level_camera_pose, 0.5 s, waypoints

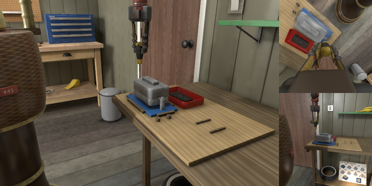R 2 126 938, -1 100 1, -92 -1 39, 31. Base. Camera 377, 0 34 94, 100 0 0
R500532484499600501408499539031 B500500500

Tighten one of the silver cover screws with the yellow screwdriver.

R500531484500600500401500488022
